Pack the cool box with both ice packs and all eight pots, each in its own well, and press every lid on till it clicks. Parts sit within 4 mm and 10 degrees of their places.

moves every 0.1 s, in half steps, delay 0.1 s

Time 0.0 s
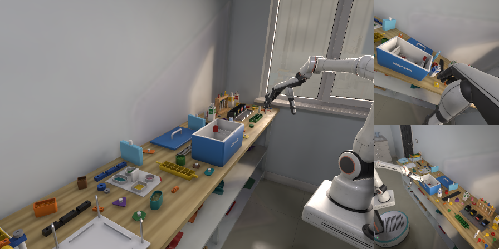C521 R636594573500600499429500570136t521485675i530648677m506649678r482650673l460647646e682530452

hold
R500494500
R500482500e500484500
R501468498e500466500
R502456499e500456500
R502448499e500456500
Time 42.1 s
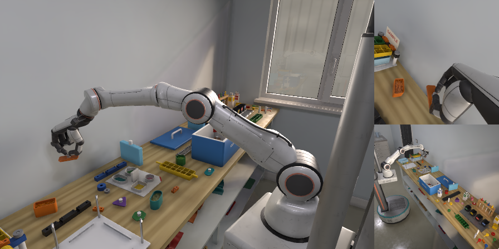C521 R374620463494600502402494520000t525552655i526580657m509563589r486560580l469559573e510553425

R444566432499488502500
R462590464499490502500
R479598492499492504500
R494584507497496503500
R500558506
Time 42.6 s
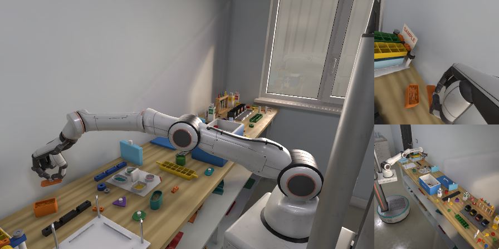C521 R365640453494600502401494511000t525552655i526580657m509563589r486560580l469559573e502571424

R503528505
hold
hold
hold
hold
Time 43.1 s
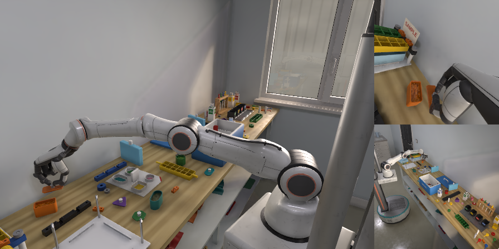C521 R365646454493600501401493512000t525552655i526580657m509563589r486560580l469559573e501574424

hold
hold
R506496502
hold
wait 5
R498506470500498500500t502510496i502491495m500500501r500501500
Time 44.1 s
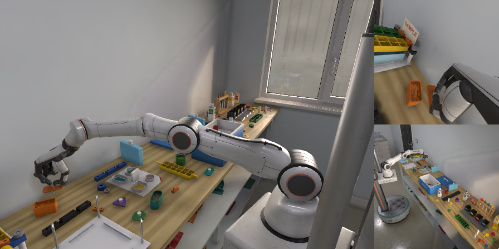C521 R365646454493600501401493512000t525552655i526580657m509563589r486560580l469559573e502573425

R493516442t503515492i503486491l501500501
R492520433502498501500t503516492i503485491l501500500
R494516446t502517492i502484491m500500499
R499514466r499500499
R502516484
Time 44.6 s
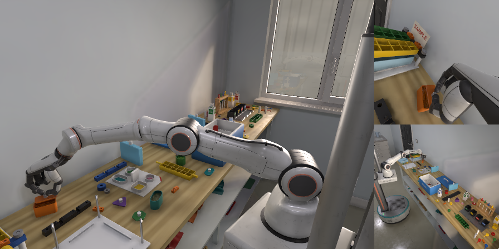C521 R363650442493600501401493510000t525552655i527580657m509563590r486561580l469559573e500572419

R503514497
R502514501
R502518501
R504526499
R504534499
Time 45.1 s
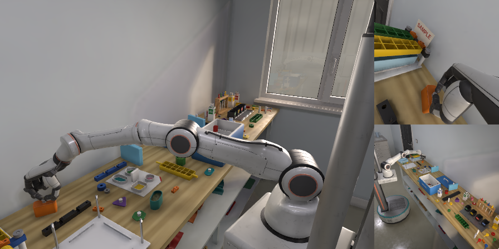C521 R362654440492600501401492510000t525552655i526580657m509563589r485561580l469559573e500574418

R504540499
R504540499
R506536500
R506518500
R506498500
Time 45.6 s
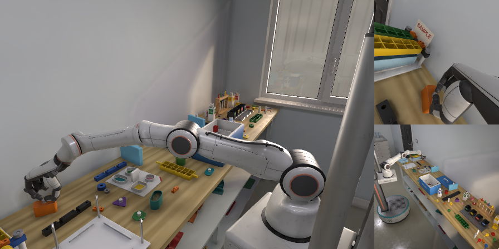C521 R362654440491600501401491510000t525551654i526580656m509563589r485561580l469559573e500574419

R507484498
R504474499
R504474499
R504484501
hold
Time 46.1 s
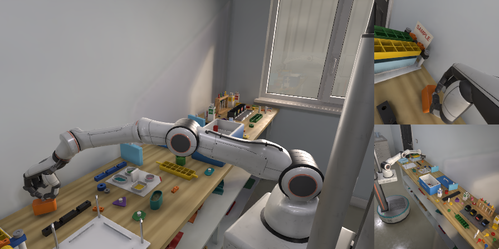C521 R362651440493600501401493510000t525552655i526580657m509563589r485561580l469559573e500572418

hold
hold
R504468499t501516491m500501500r500501499l500501500
R507436498500498500500t501514492i503486492
R513400497500496500500t501512493i502488493
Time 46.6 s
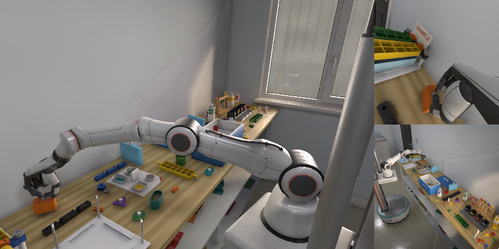C521 R362647440493600501401493510000t525552655i526580657m509564589r485561580l469560572e501569418

R519386497500496500500t501511494i502488494
R525372499498494499500i502489494
R533372501499492498500t501510495
R551384517499492498500i502490495
R574400533499492498500
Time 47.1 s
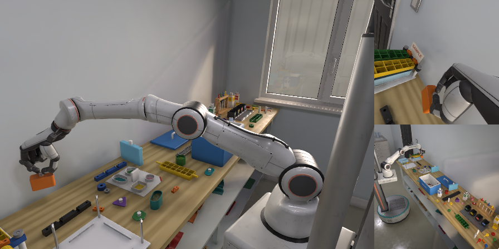C521 R367619440493600501400493505000t525552655i526580657m509564589r485561579l468560572e506556418

R593426553499490498500t501509495
R604452567499490496500i502491495
R609476577499490496500
R608488580499490496500
R608496582497490495500
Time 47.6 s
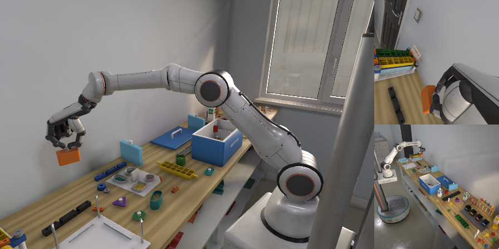C521 R393602456494600500400494496000t525552655i526580657m509564589r485561579l468560572e528529424

R608500580497490495500
R610500583499490496500
R608500580499490496500
R608500580500490494500
R608500580500490494500
